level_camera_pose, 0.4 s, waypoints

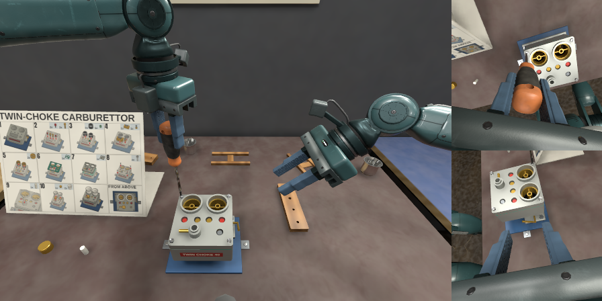R 117 300 299, -72 70 0, 0 -1 100, 43. L -109 225 337, 0 100 0, 87 0 -50, 31. Base. Head 0 37. Camera 519, 0 60 80, 100 0 0
R529575325428570500500499600043 L473556334500600500587500450031 B500500500 E500500

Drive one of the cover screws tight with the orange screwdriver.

L473556334500600500591500543000
